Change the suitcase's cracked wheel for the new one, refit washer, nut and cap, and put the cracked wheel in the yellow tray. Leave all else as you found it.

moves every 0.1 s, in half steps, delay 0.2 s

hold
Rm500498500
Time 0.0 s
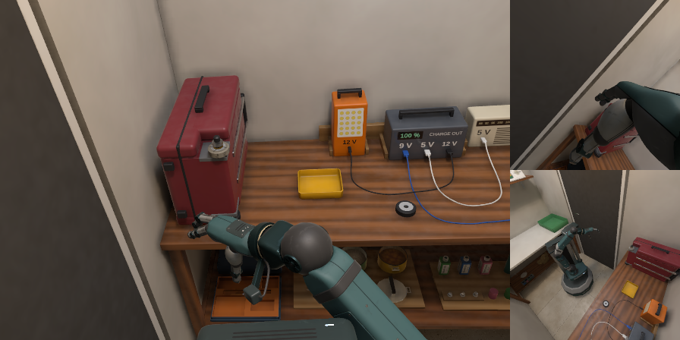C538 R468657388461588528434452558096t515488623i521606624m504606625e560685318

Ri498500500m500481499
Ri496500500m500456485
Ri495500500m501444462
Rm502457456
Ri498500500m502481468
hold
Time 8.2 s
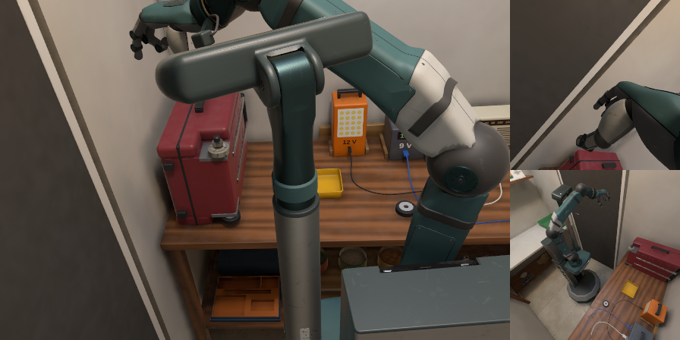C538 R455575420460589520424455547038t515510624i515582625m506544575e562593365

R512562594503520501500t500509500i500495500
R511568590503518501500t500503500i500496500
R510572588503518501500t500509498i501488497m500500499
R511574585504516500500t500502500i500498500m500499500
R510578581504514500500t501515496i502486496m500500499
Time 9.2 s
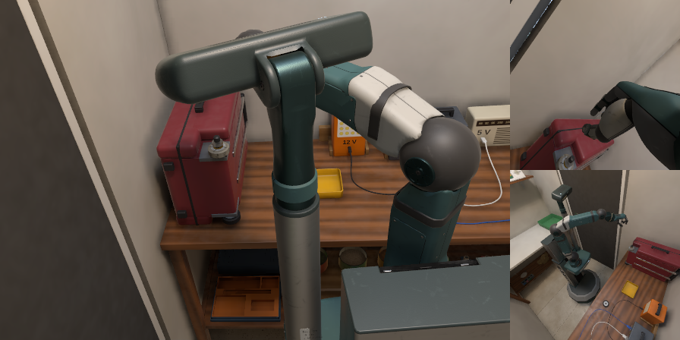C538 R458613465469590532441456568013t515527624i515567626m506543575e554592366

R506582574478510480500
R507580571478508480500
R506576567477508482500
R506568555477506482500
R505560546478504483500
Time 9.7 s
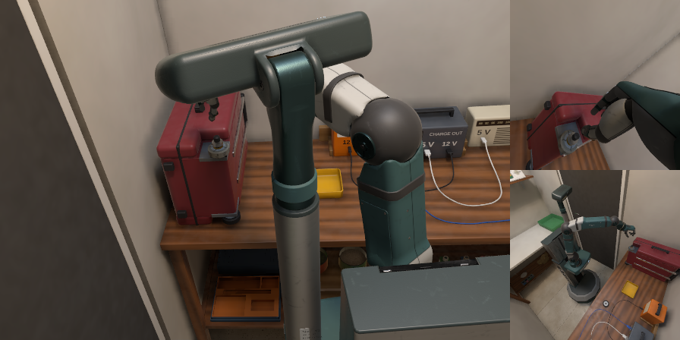C538 R459636484487598516442479579015t515526624i515568626m506544575e541592382

R502544529483502487500
R502530515490502492500
R503518508495500496500
hold
R501502502
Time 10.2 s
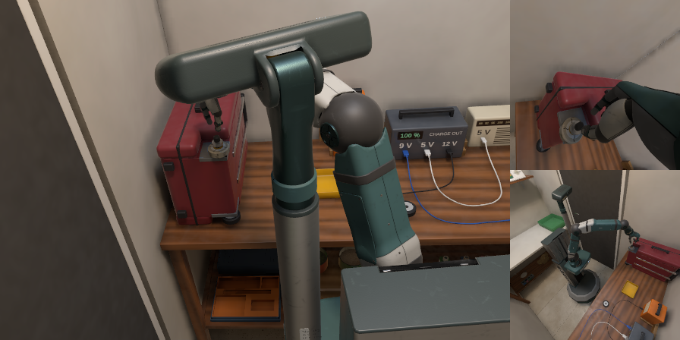C538 R460649492499600501443499582015t515526624i515568626m506544575e531597397

hold
hold
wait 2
R501512497
R502524496
R502528496
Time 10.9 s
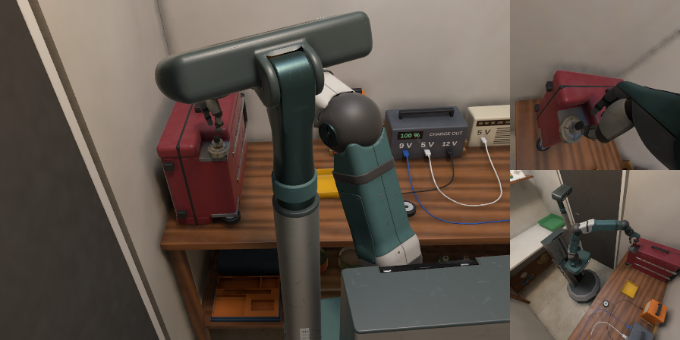C538 R460649492500600500443500582015t515526624i515568626m506544575e531597398

R502526499
R500520500
R500516500
R500512500
R500512500
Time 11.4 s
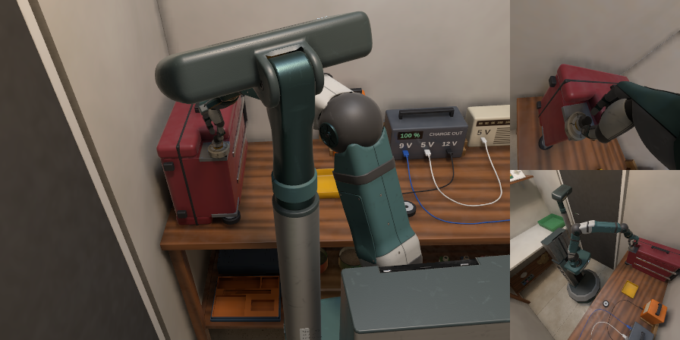C538 R461656492500600500443500582015t515526624i515568626m506544575e531597397

R500508500
hold
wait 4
R503500501
hold
hold
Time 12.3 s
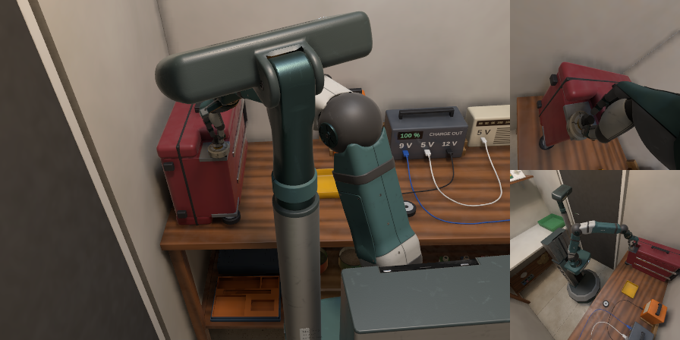C538 R461658492500600500443500582015t515526624i515568626m506544575e531597398

hold
Rt500506500i500493500
hold
Rt500506500i501492500
Rt500505500i501492500
Rt500504500i501497499
Rt501508498i502489497m500500499
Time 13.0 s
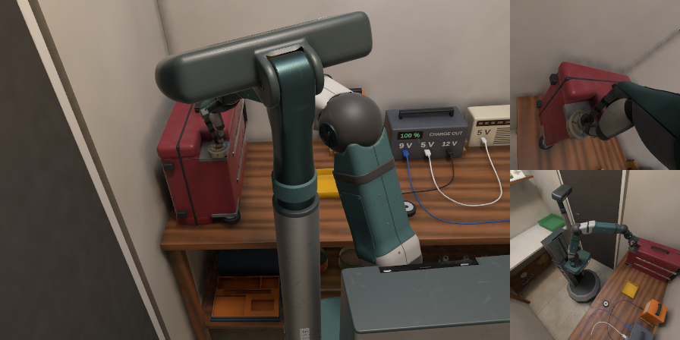C538 R461658492500600500443500582007t515531625i515562626m506544575e531597398

R500500500t502526489i505471486m500500497
Rt505541477i509457473
R499496498t507545472i510454468m500500497
R499492498t507545472i510454468m500500497
R499488498m500500497
R500486500500500500500m500500497
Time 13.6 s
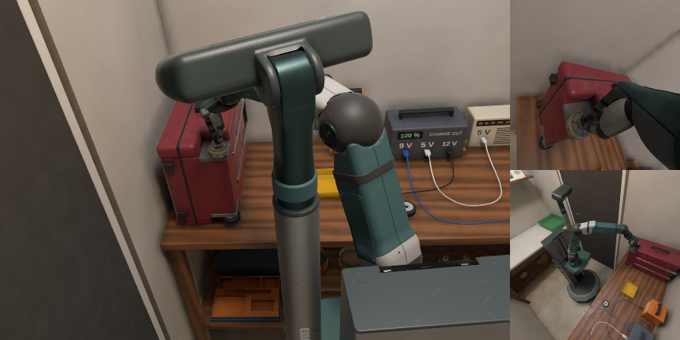C538 R461658492500600500443500582002t515535624i516559626m506544572e531597398

R500486500t507543473i511453467m500500497
R498492501
R500492500t507541475m500500497
R500492500
R500494500t507540475i512451466m500500497
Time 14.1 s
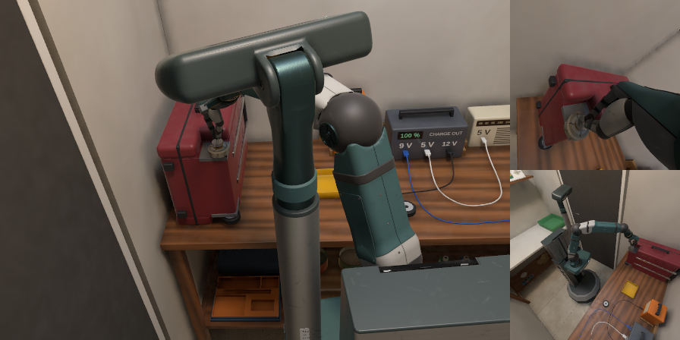C538 R461656492500600500443500582000t515537623i515561626m506544568e531597397

hold
hold
R497492514t506535480i510456473m500501498
R491484531500502500500t504529485i508461479
R486488553500504500500t503523490i506467485m500501498
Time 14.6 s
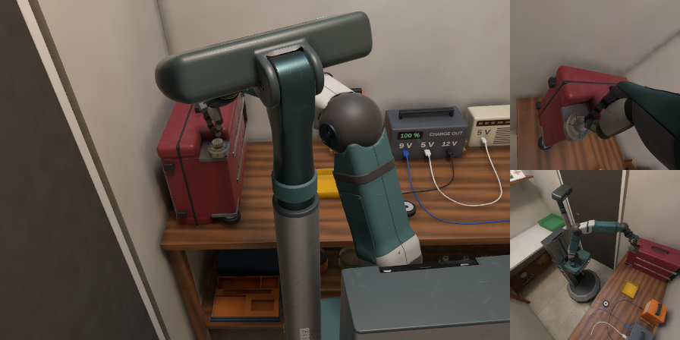C538 R461654492500600500443500582000t515537623i515561626m507544564e531597397

R481496568500504500500t502517494i505474490
R480504574500504500500t502516495i503478492
R482508573500504500500t502515495i503481493
R487512558t502515496i503484494
R491516539t502514496i503485495m500500501
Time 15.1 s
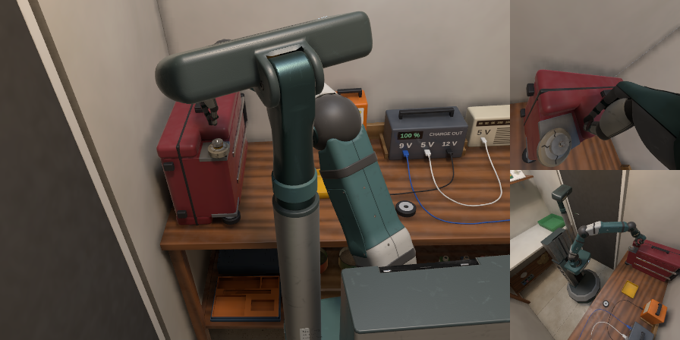C538 R457653506500600499445501584004t515533624i516558626m507545562e524604410

R496516519t502513496i502486495
R500516507t502513496i502487495
R501518502501500502500t502512496
R500514500i502488496
R502510499
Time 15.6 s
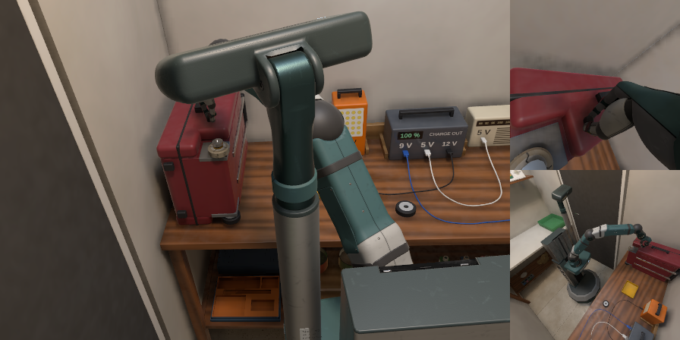C538 R454657515501600500447501585005t515532625i516558626m507545563e519611418

hold
R500500500t502511497
hold
Rt501508498i501491497
Rt500503499i500497499
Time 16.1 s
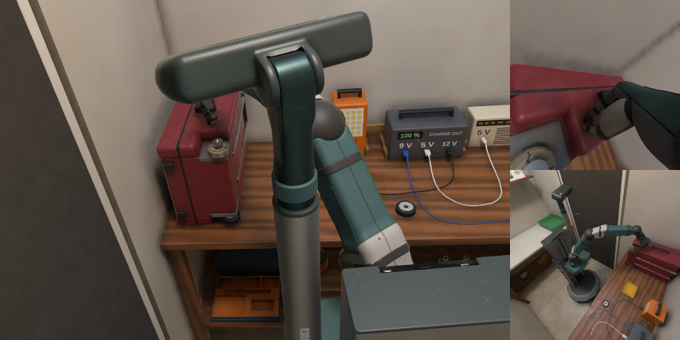C538 R454659515500600500447500585005t515532624i516558626m507545563e520610418

Rt500499500i500501500
Rt500497500i500503500
Rt500496500i500505500
Rt500486500i500517499m500498503
Rt500488500i499519499m500499503
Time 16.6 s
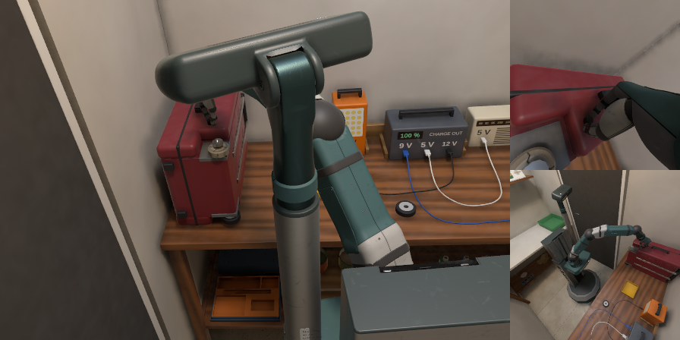C538 R454659515500600500447500585008t515530625i516560626m507545563e520610418

Rt500494500i500517498m500499507
Ri500503500m500500506
Ri500497501m500500506
R500498500i500495501m500500505
R500490500
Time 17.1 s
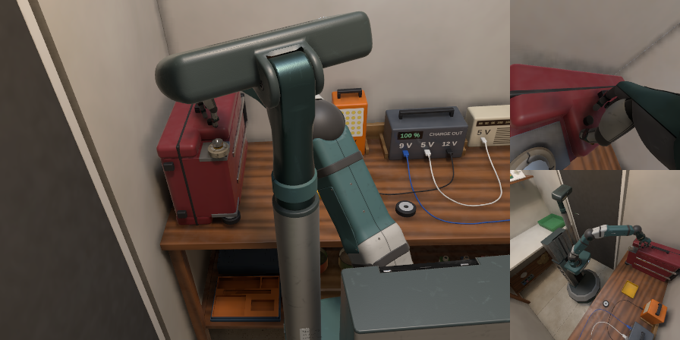C538 R454659515500600500447500585028t515519625i515579624m507544569e520610418

R502480499i500498500
R502476499499504503500
R503476493499508506500
R508482479496514509500
R513488464495520515500
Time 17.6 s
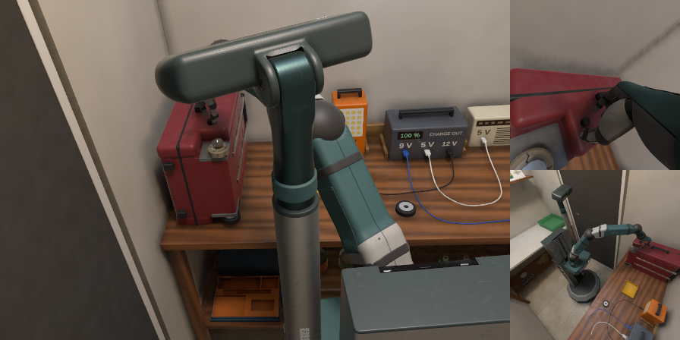C538 R454655515499600500448500585024t515520625i515574626m507544574e520610418

R517494452493524519500
R518500446494524520500
R519504443492526521500
R520506445492526521500
R519510448492524521500
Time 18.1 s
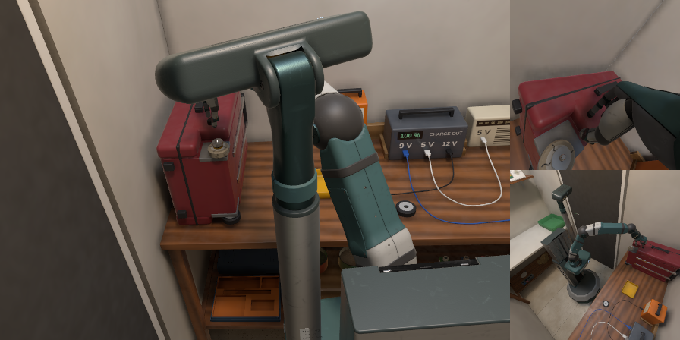C538 R457653505485599497464497593024t515520625i515574626m507544574e526602407

R518514453493522519500
R513516468493520516500
R507518484494516513500
R503518493495510508500
R501516497
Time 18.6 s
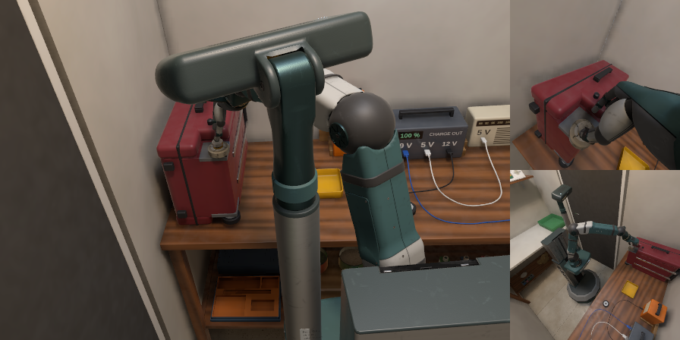C538 R461656493465594496486499599024t515520625i515574626m507544574e535595393

R500514500500500500500
R500514500
R500514500
R500514500
hold
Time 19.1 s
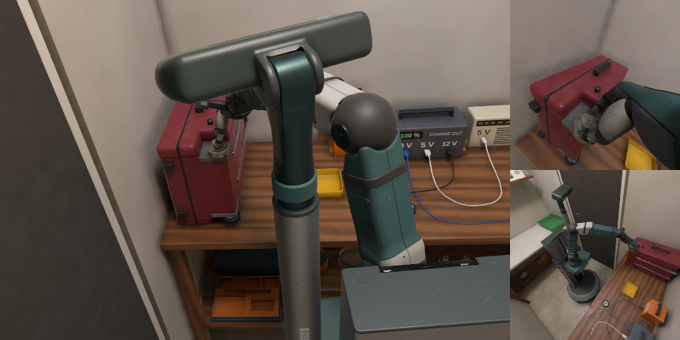C538 R461660492462592496490500599024t515520625i515574626m507544574e535595393

R500502500
hold
hold
Rt500505500i500495500
hold
Rt500505500i500494500
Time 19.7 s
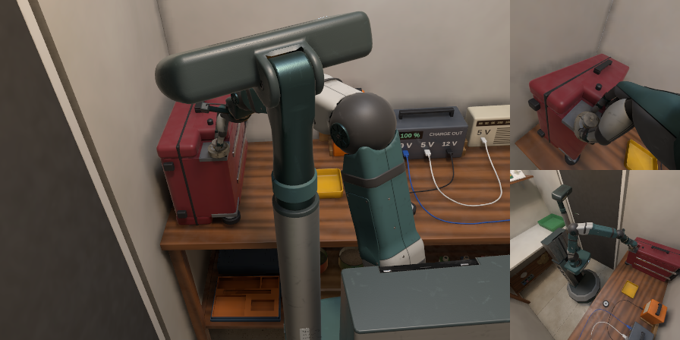C538 R461662492462592496490500599024t515520625i515574626m507544574e535595393

Rt500505500i500494500
Rt500505500i500494500
Rt500505500i500497500
Rt500510497i501490497
Rt503528489i505472488m500500497
Rt505543478i508458476
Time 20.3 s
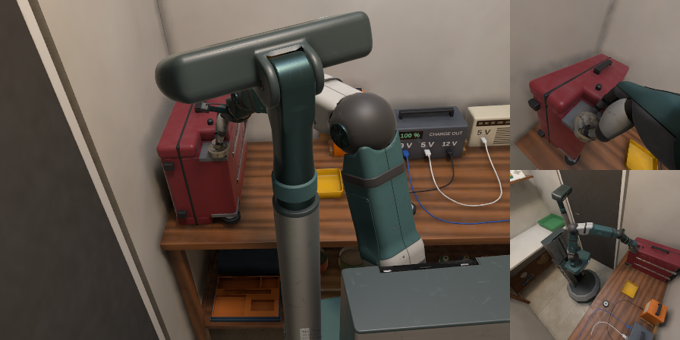C538 R461662492462592496490500599014t515526625i515567626m507544574e535595393

Rt506546475i505455472m500500497
R498498501502494496500t509544476i499457473m500500497
R502498503503484486500i505456473m500500497
R502500503503476479500t512544476m500500497
R500500504505474478500t510544475m500500497
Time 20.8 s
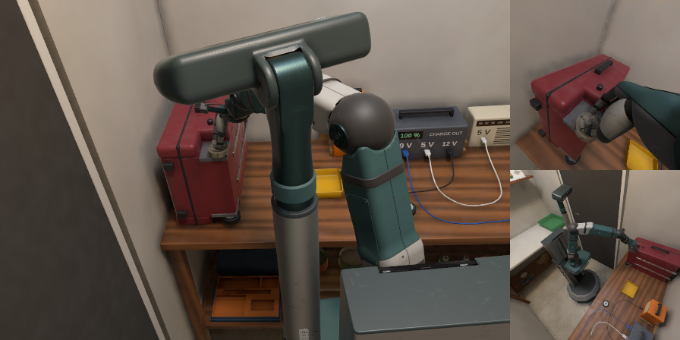C538 R461662491463593496488500599009t511530624i518565625m507544570e534595393

R499500503506474480500
R498498501506474480500i509457474m500500497
R498498501506472480500
R497500499507472481500t502545475m500500497
R496500498508472483500
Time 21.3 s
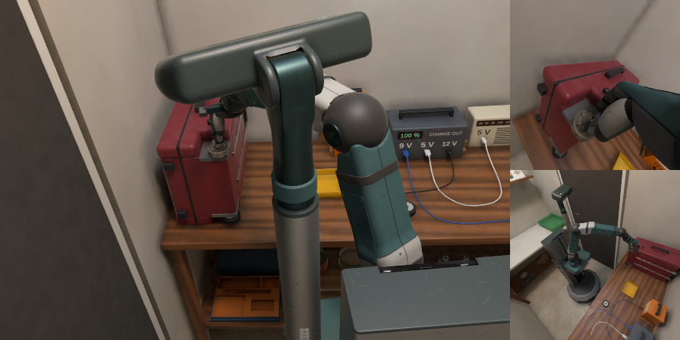C538 R461662492483598494465499594010t520529624i515564625m507544566e532596396

R496498498510472482500
R496500498508478486500t499544475m500501499
hold
hold
R500500500499500498500t498544476
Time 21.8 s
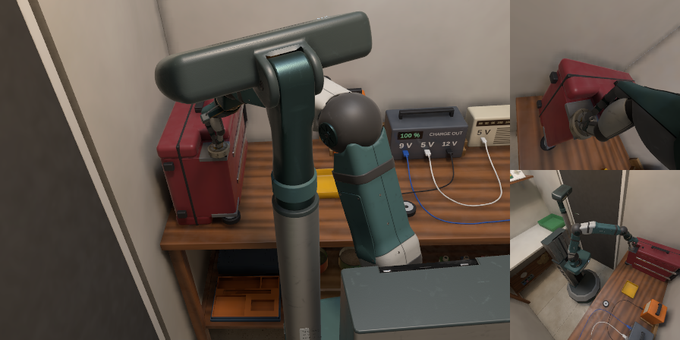C538 R461662492499600500444499583010t522530624i515564625m507544563e531597398

hold
hold
R500500500t498524491i505475490
Rt501500500i500499500
Rt501498500i498502500
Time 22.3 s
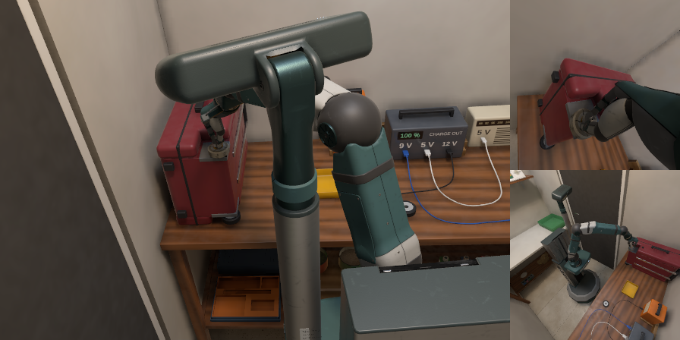C538 R461662492500600500443500582010t521530624i515564625m507545563e530597398

Rt503497500i496504500
Rt501492500i498508500m500499503
R500500500500500500500t497492500i499509500m500499506
R500500500t495495500i499505500m499500507
Rt495499500i499500500m499500506
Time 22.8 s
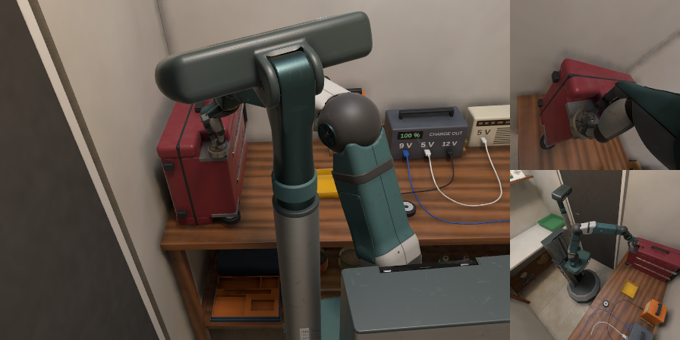C538 R461662492500600500443500582017t521524624i516569625m507544563e530597398

R494500494500498500500t497501500i500498500m500500506
R479500485500494500500m500500502
R470500490500494500500t499501500m500500502
R469500510m500500502
R486500523m500500502
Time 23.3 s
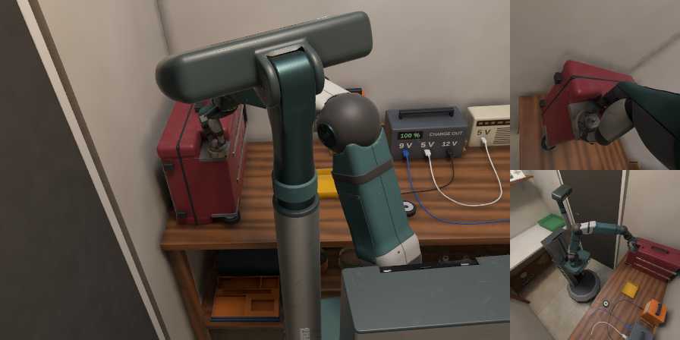C538 R459662490500600500441500581024t516520624i515573625m506543572e530597398

R517500523500506500500
R536498524501508502500
R539500537500510500500t495502500
R542500521500508500500t492506499
R546500476t493511499
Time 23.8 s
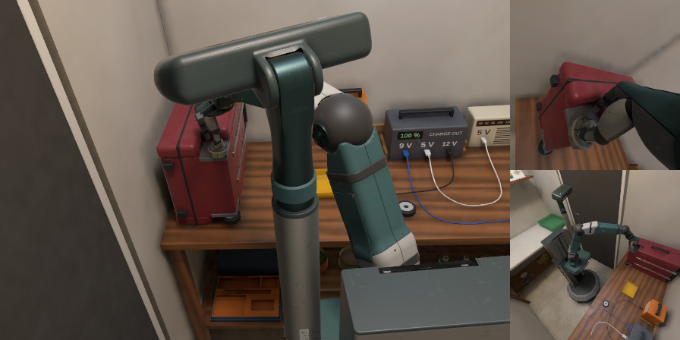C538 R458662494500600500443500582028t522516625i515573625m506543574e528599401

R530498446502498499500
R492498458500494500500t500501500
R466502472499492498500t502499500
R460502462499490498500t502498500
R459500476500490500500i502494500
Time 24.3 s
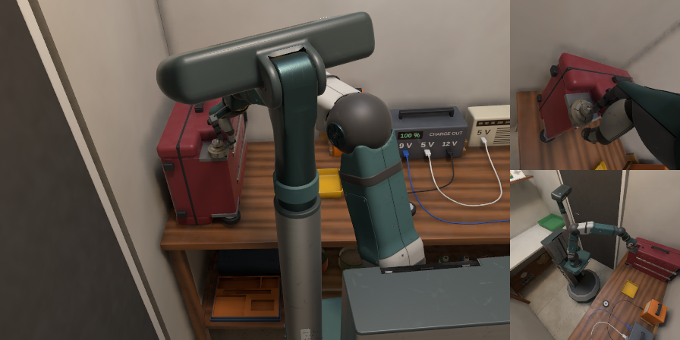C538 R465662490500600501444499583022t513523624i514575625m506544574e533596395

R453500527500496500500i502490499
R468502555498502501500i501494500
R507502541500506500500i500499500
R535496525500508500500i500501500
R540498538500510500500t495503500
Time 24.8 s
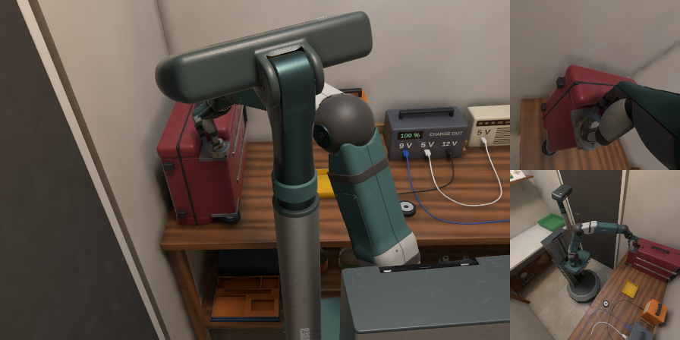C538 R455662492500600500440500580022t515520624i515572625m506544574e527599400

R528500541501508502500t493506499
R512500523t495511499
hold
R502500499t501501500
R500500500
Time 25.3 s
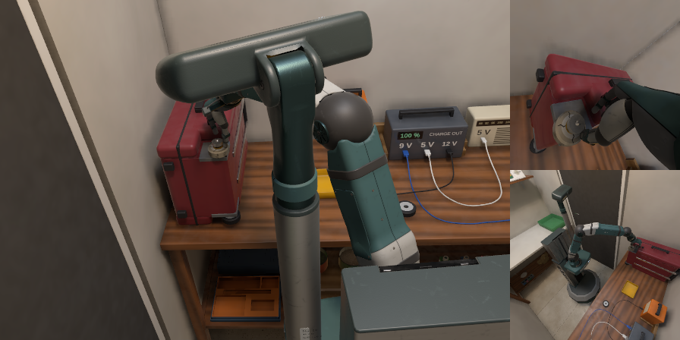C538 R462662500500600500446500584023t514520624i516572625m506544574e528600403

R512498481t502498500
R534498448
R527498438500498500500
R491498459500494500500
R464504473499490498500
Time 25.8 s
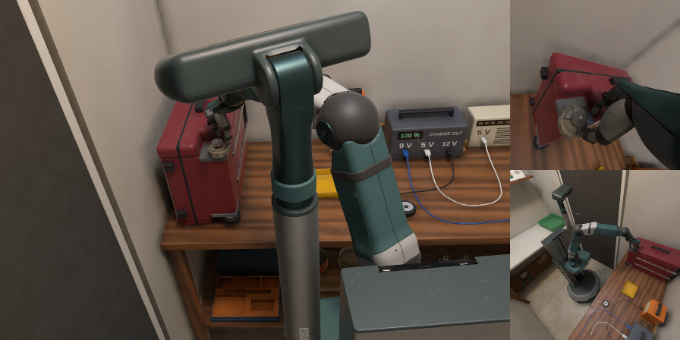C538 R465662495500600500446500584022t515521624i516573625m506544574e532597398

R460502462499488498500i501497500
R459500476i502493500
R453498527i502490500
R468502555
R507504541500506500500i500499500
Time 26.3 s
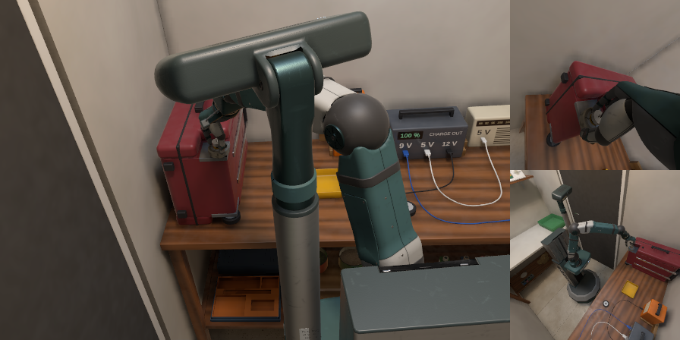C538 R459661486500600501440499580024t515521624i515576626m506544574e532596395

R536496527501510502500i499501500
R539498537500510500500t495503500
R537500522500506500500t493506500
R544500472t494510499
R532496445t498506500
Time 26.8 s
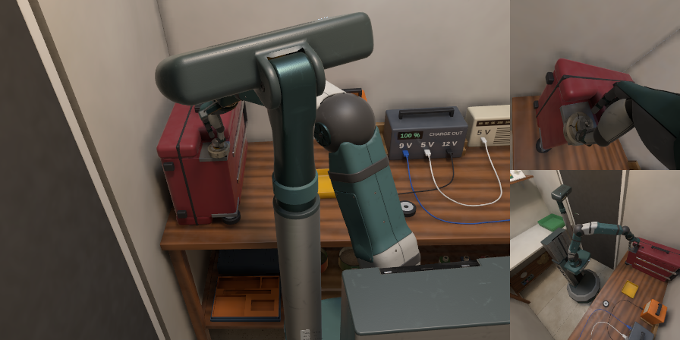C538 R461662496500600500445500583030t518513625i515572626m506544574e528599402

R492496458500494500500t501501500
R464502473499490498500t502499500
R460504462499488498500
R459500476
R452500525i502490499
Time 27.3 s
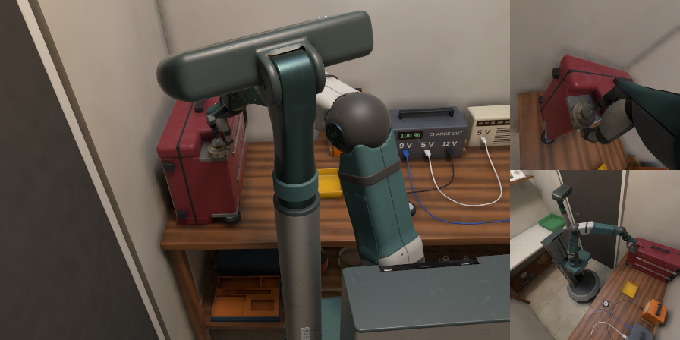C538 R463661489500600500443500582024t514522624i513578626m506544574e533596395

R467502553500502500500i501494499
R507502541500506500500i500499500
R536496527501508502500
R540498538501510502500
R540500522500508500500t493506499
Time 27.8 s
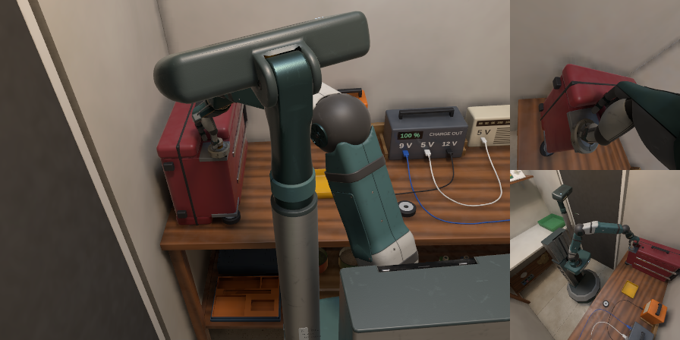C538 R456662493500600500442501581024t519519625i515572625m506544574e528599401

R544500472t494510499
R529496444502498499500t498505500
R492496458502494499500t501501500
R466502472500490500500t502499500
R460504462499490498500
